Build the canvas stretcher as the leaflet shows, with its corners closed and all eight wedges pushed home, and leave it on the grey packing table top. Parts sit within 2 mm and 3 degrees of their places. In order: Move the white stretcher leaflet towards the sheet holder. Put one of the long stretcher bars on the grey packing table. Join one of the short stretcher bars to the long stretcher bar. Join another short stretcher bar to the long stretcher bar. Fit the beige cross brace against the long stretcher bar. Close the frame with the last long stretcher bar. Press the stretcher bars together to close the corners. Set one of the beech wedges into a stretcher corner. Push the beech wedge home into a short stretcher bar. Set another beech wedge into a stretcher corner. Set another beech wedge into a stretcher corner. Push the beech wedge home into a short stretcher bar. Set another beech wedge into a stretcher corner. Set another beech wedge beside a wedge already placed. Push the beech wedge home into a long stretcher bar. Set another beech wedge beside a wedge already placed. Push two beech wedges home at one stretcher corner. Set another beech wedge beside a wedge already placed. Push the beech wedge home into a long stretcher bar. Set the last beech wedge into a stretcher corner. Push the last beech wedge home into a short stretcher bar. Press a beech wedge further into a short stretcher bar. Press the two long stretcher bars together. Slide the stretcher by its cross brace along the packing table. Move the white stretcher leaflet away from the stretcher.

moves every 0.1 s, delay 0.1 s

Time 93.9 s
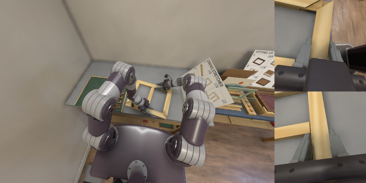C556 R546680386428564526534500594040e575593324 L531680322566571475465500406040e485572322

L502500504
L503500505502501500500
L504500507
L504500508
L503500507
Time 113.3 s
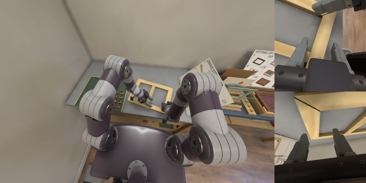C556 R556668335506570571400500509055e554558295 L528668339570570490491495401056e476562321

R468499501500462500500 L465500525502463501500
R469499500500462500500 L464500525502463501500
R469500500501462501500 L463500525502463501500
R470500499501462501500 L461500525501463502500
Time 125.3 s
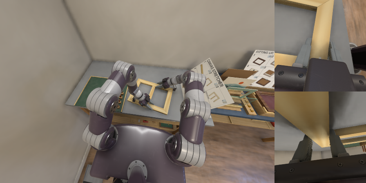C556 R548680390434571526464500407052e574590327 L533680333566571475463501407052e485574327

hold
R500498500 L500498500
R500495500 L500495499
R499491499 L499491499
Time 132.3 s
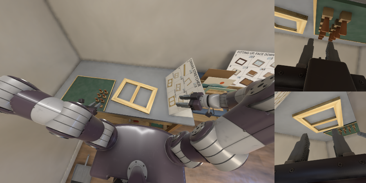C556 R567630321442571539444499417052e569534269 L424657329513561578401500516031e414553284

hold
hold
R500499500 L500499500
R501495500e500495500 L501495500e500495500
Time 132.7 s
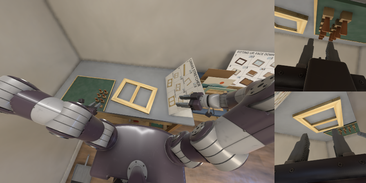C556 R567630321442571539444499417052e569534269 L424657329513561578401500516031e414553284

R501489499e500489500 L501488500e500489500
R500483499e500483500 L500482499e499483500
R500477500e498479499 L500477499e502478499
R500473500e497477497 L500474500e504474499
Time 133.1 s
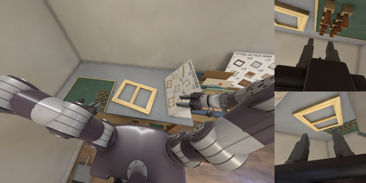C556 R567629321442571539444499417052e569534269 L424657329513561578401500516031e415553283

R500475499e498477498 L500475500e503475499
R501477499e499478499 L500476500e501477499
R501478500e500479500 L500478500e500478500
R500479500e501479501 L500479500e499480500
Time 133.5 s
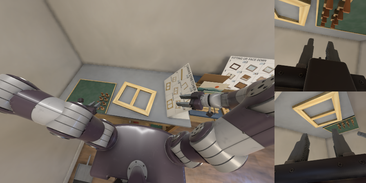C556 R567628321442571539444499417052e568534268 L424655329513561578401500516031e416551283

R500479500e501478501 L500478499e499479500
R500478500e500478500 L500477499e500478500
R500478500e500479500 L501478500e500479500
R500479499e500479500 L501479500e499480501
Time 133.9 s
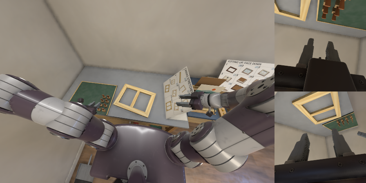C556 R567628321442571539444499417052e568534268 L424655329513561578401500516031e416552283

R501480499e501479501 L500480500e499480500
R501482500e502480502 L500482500e497482501
R500486500e504482504 L500486500e494487502
R500493500 L500492500e496493501
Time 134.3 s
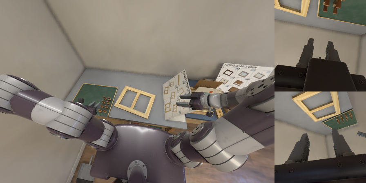C556 R567629321442571539444499417052e569534269 L424657329513561578401500516031e414553284

hold
hold
L501499499
hold
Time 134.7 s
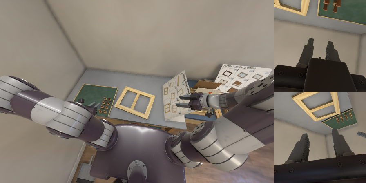C556 R567630321442571539444499417052e569534269 L424657329513561578401500516031e414554283

hold
L500507500
L499519500
R500499500 L497532499
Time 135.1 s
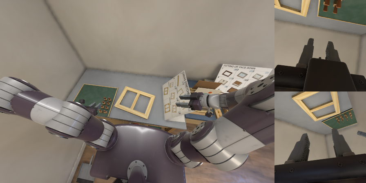C556 R567630321442571539444499417052e569534269 L424662329513561578401500516031e410558285

L496544498
L496552498499499501500
L497557498
L498554498
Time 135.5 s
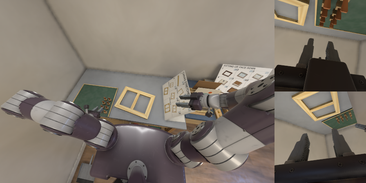C556 R567630321442571539444499417052e569534269 L422684329513561578401500516031e398582287

L498546498
L499536498
L500526498
L500515499
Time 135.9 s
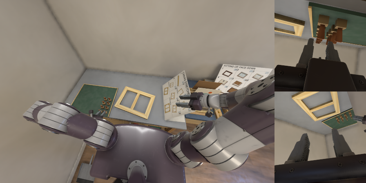C556 R567630321442571539444499417052e569534269 L422701328513561578401500516031e394600288

L500505499499499500500
hold
hold
hold
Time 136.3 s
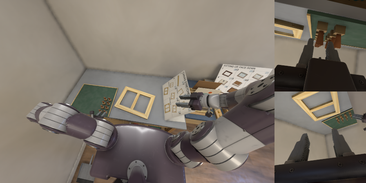C556 R567630321442571539444499417052e569534269 L421702328512562578401500515031e394601288

hold
L501502503
L501505506
L502507507
L502507507
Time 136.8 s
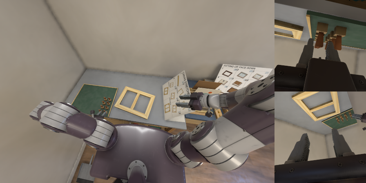C556 R567630321442571539444499417052e569534269 L422704330512562578401500515031e395603291

L502506507499499501500
L501504505
L501501502500500500500
hold
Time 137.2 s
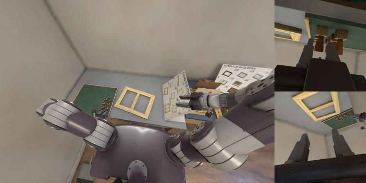C556 R567630321442571539444499417052e569534269 L422706332511562577401500515031e396605295

hold
L500499499500500500469
hold
hold
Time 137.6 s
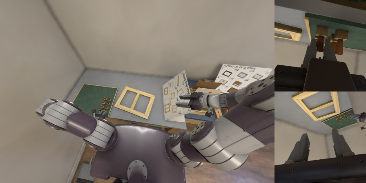C556 R567630321442571539444499417052e569534269 L422706332511562577401500515019e396605295

L501500500
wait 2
L501494500
L501487500
L501481500
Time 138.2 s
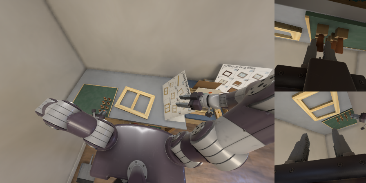C556 R567630321442571539444499417052e569534269 L422704332511562577401500515019e396602295

L501478500
L501472500501501501500
L502468502501502503500
L506474508501509513500
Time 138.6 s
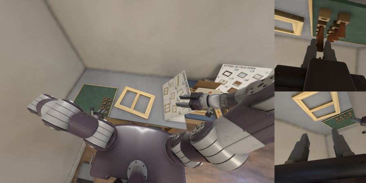C556 R567630321442571539444499417052e569534269 L423692333511562577401497516019e398590295

L511483515502517523500
Re500500501 L514492518503521528500e528488523
L514497518502522530500
L514500517502522530500
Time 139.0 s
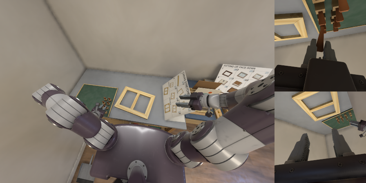C556 R567630321442571539444499417052e569534269 L428688340508564576418460542019e410584304

L513500517501522529500
L513500518501521530500
L514500517500521530500
L515500517499521530500
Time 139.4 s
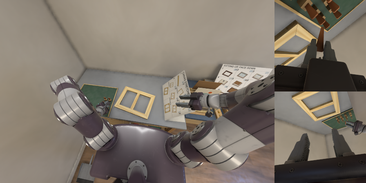C556 R567630321442571539444499417052e569534269 L434688348503566575461432562019e424583314

L515500518498521530500
L516500518498520531500
L516500517497519531500
L517499517494518532500
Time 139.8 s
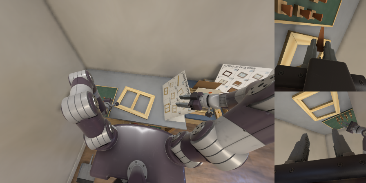C556 R567630321442571539444499417052e569534269 L441689356495568573514428568019e441581322

L517499517492516533500
L519500518489512533500
L521500516486506532500
Re500501500 L523499511483496527500e566494514
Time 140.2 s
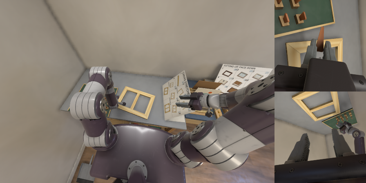C556 R567630321442571539444499417052e569534269 L449689364473572564556458571019e465578326

Re500502500 L524499505481487522500e564496518
Re500502500 L524500499482478515500e554500515
L522500493486470508500
L521501489489466502500
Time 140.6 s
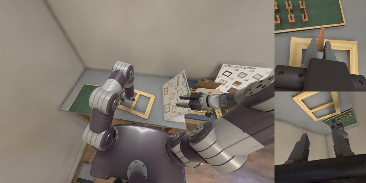C556 R566630321442571539444499417052e568535269 L460689365442575532537490592019e487578332

L520502486491464499500
L517516487493468498500
L513535490495475498500
L505544494498484498500
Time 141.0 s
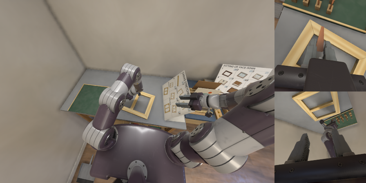C556 R567630321442571539444499417052e568535269 L469697360437578496493500600019e492589337

L500543497
L497535499
L497526499
L497515499
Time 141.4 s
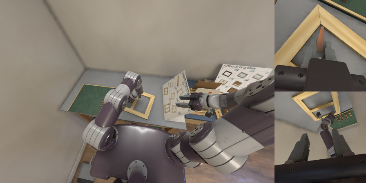C556 R567630320442571539444499417052e568535268 L469712359438578492488501599019e493604339

L497506500
hold
hold
L499499499
hold
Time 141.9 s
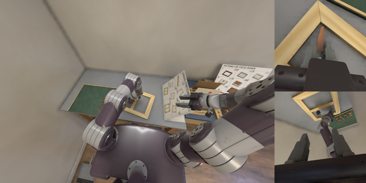C556 R567630321442571539444499417052e568535268 L469714359438578492488500599019e493605339

hold
L498499499
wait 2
L500501498
L500503498501500499500
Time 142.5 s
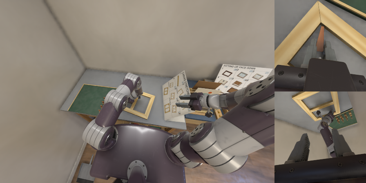C556 R567630321442571539444499417052e568535268 L469714359438578492488500599019e493605339

L499504498
L497504499501500499500
L495502499501500499500
L495500499
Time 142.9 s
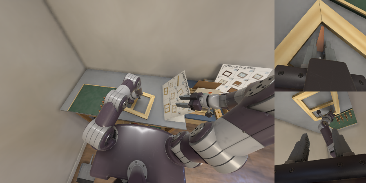C556 R567630321442571539444499417052e568535269 L468716359439579493488499599019e492606339

L496500499
L496500499
L496500499
L496500499
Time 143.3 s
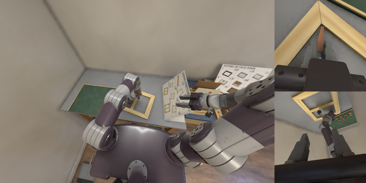C556 R567630321442571539444499417052e568535269 L467716359440579493488499599019e491606340

L496499499
L496499500
L495499500
L494499500
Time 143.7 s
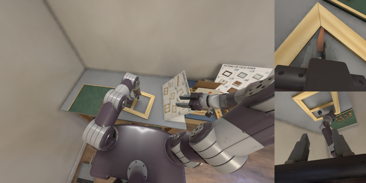C556 R567630321442571539444499417052e568535269 L465716359440579493487499599019e490605340

L494499500
hold
L498499499
hold
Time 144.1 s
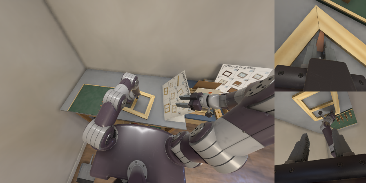C556 R567630321442571539444499417052e568535268 L463716359440579493488499599019e489605340

hold
hold
L499500499500500500510
L499500499500500500503
L499497499
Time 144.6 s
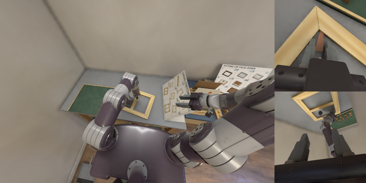C556 R567630321442571539444499417052e568535268 L463716359440579493488499599029e489605341

L500494499
L501491499
L502488500
L502489500503495500500
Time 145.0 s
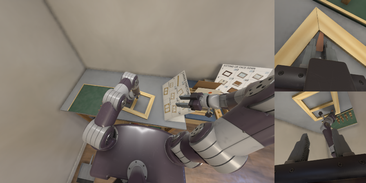C556 R567630321442571539444499417052e568535268 L464713359440580493488499599022e489602340

L500494499509485501500
L498498499514476502500
L498500499517470502500
L499500499519468502520
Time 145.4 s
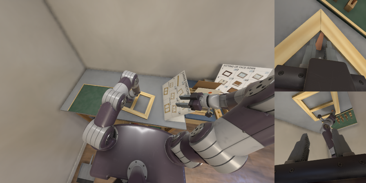C556 R567630321442571539444499417052e568535269 L464711359441580490463484591022e488601341

L498500499519467502500
L498499500520467502500
L499499500520467503500
L500499500520467503500
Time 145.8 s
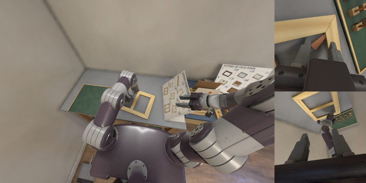C556 R567630321442571539444499417052e568535268 L464711359445582485426460554042e485601341

L499500500520467502500
L499500500519469502500
L499500500517471502500
L499499500515474501500
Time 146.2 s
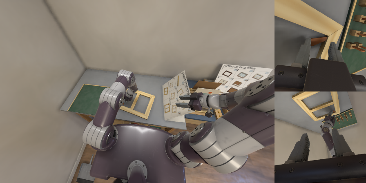C556 R567630321442571539444499417052e568535268 L464711360450585483414449500042e483600341

L499499500513479501500
L499500500508486501500
L500500499
L500499499501499500500
